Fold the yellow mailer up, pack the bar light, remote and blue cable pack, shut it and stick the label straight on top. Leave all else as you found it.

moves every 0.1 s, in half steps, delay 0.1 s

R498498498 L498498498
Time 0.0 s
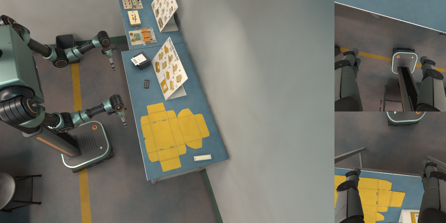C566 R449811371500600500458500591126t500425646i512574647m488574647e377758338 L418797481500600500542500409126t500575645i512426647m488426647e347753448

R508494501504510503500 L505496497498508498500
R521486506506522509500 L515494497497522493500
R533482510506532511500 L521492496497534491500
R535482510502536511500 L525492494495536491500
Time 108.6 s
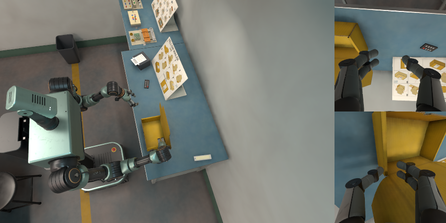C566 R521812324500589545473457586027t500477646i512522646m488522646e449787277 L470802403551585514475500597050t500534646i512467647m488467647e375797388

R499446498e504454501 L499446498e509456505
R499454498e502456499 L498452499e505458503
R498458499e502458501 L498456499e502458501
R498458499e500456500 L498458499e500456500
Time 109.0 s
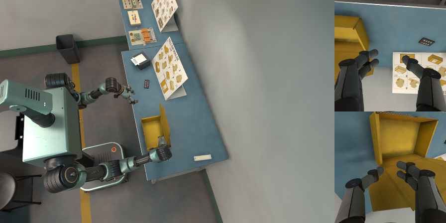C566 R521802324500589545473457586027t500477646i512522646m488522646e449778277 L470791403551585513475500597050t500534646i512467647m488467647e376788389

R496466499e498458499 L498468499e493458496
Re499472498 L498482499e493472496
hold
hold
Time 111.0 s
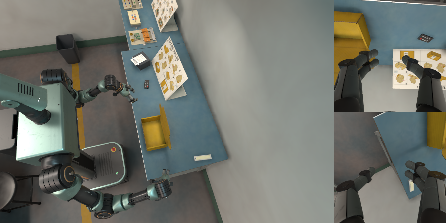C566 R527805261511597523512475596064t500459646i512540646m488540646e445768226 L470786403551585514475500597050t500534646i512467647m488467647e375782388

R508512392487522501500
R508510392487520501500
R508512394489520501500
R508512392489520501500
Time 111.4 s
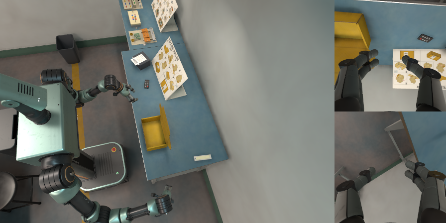C566 R529808238513598514527483595064t500459646i512540646m488540646e444760213 L470786403551585514475500597050t500534646i512467647m488467647e375782388

R508512392489520501500
R507512390487522501500
R508512392487522501500
R508510392487520501500
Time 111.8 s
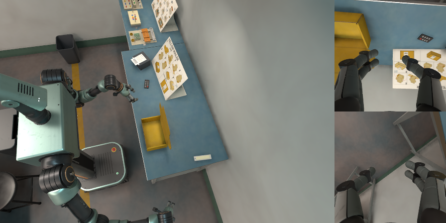C566 R531811216513599504541491591064t500459646i512540646m488540646e444754207 L470786403551585514475500597050t500534646i512467647m488467647e375782388

R508510392489520501500
R508512394489520501500
R508510399490520499500
R504506433492514500500
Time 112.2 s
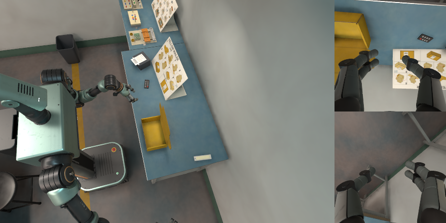C566 R533814193511599496554497584064t500459646i512540646m488540646e448750205 L470786402551585514475500597050t500534646i512467647m488467647e375782388

R499500473
hold
hold
hold
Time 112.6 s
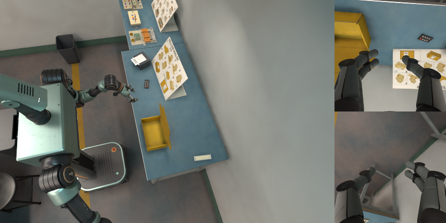C566 R534815187511599493557500582064t500459646i512540646m488540646e449749205 L470786403551585514475500597050t500534646i512467647m488467647e375782388

hold
hold
R499496504
hold
hold
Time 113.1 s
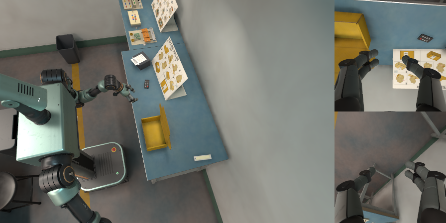C566 R534815187511599492557500582064t500459646i512540646m488540646e449750206 L470786402551585514475500597050t500534646i512467647m488467647e375782388

hold
B500500502
B500498510
B500496522
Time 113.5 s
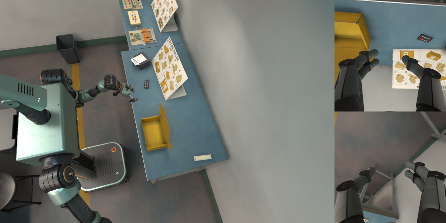C566 R535815188511599493557500582064t500459646i512540646m488540646e450750206 L469786403551585514474500596050t500534646i512467647m488467647e375782387

B501493534
B501491546
B501489556
B501487566
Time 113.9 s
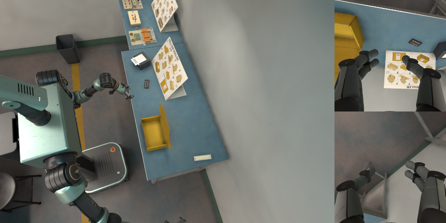C566 R550815205512599494546500589064t500459646i512540646m488540646e464750212 L458786410549585520462500593050t500534646i512467647m488467647e367782383

B502486573
B502485579
B502485580
B502484583
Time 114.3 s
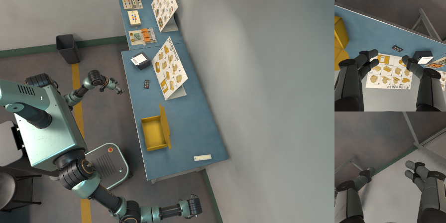C566 R572815239513599497526500597064t500459646i512540646m488540646e486750228 L438786420543585530443500582050t500534646i512467647m488467647e354782373

B503484581
B502485576
B502486573
B502488565
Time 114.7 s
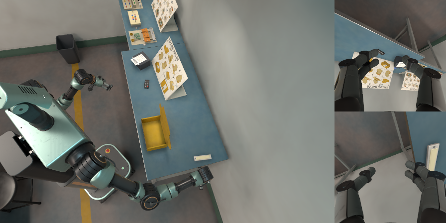C566 R586815278513599500504500600064t500459646i512540646m488540646e505750248 L415786424536585539426500567050t500534646i512467647m488467647e344782361

B502490556
B501492546
B500493535
B500495523
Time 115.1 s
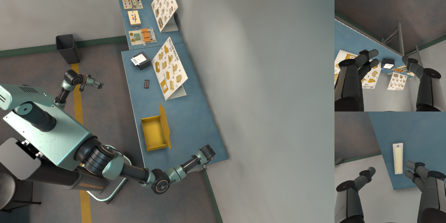C566 R590815304513599502490500599064t500459646i512540646m488540646e514750263 L401786425530585544417500556050t500534646i512467647m488467647e339782352

hold
hold
hold
hold
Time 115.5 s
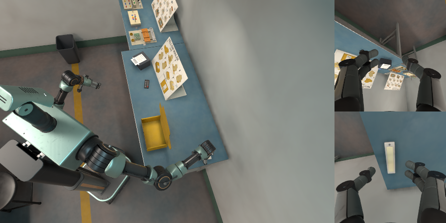C566 R591815307513599502488500599064t500459646i512540646m488540646e515750264 L399786425529585544417500555050t500534646i512467647m488467647e338782351

hold
hold
R494538499t500504500i500496500m500496500
R492578498500498500500t500505500i500495500m500495500
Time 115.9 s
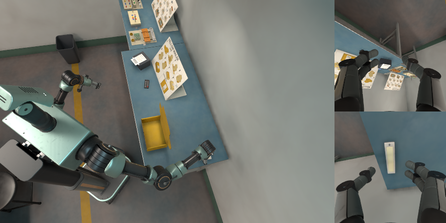C566 R591817307514599502488500599062t500460646i512539646m488539646e515750265 L399786425529585544417500555050t500534646i512467647m488467647e339782351

R488594500t500505500i500495500m500495500
R494580502499498498500t500505500i500495500m500495500
R496566501t500501500i500499500m500499500
R496554498t500505499i500496500m500496500
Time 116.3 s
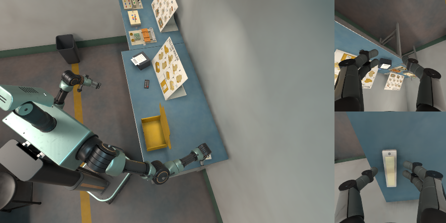C566 R590835307513599502487500599052t500465646i512534646m488534647e512755273 L399786425529585544417500555050t500534646i512467647m488467647e339782351

R497528499t500502500i500497500m500498500
Rt500505500i500497500m500496500
R496502498t500509499i500493500m500493499
Rt500499500i500500501m500499500
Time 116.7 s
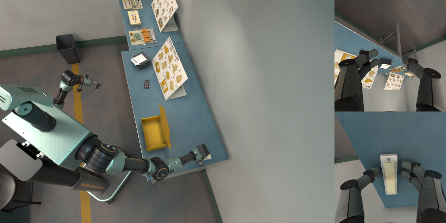C566 R590838307514599502487500599042t500471645i512531646m488530646e512755276 L399786425529585544417500555050t500534646i512467647m488467647e339782351

Rt500503500i500497500m500497500
Rt500509501i500489501m500490501
Rm500489500
Rt500499500i500488500m500495500
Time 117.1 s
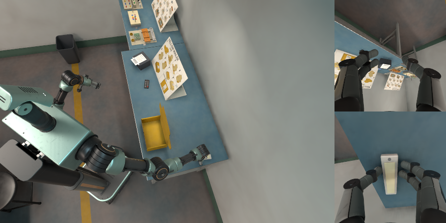C566 R589838308514599503487499599031t500477646i512527647m488524647e512755276 L399786425529585544417500555050t500534646i512467647m488467647e339782351

Rt500503498i500500499
Rt500508497i500500499m500494498
Rt500513496i500497498m500492497
Ri500495499m500491497
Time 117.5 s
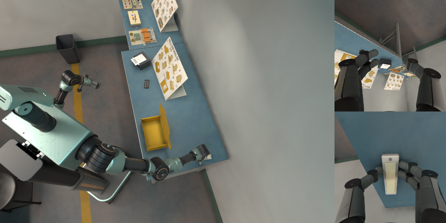C566 R590838307514599502487499599030t500478645i512526646m488524647e512756276 L399786425529585544417500555050t500534646i512467647m488467647e339782351

Rt500511497i500494499m500489497
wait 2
R498486497i500494499
R498466497
R499434498
R496410498
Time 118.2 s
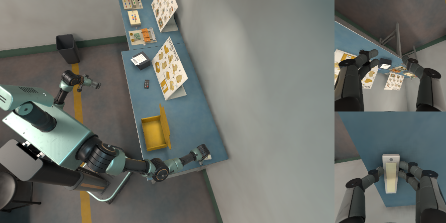C566 R590835307514599502487500599029t500478645i512526646m488524647e512755271 L399786425529585544417500555050t500534646i512467647m488467647e339782351

R497398499
R497406499
R497438499
hold
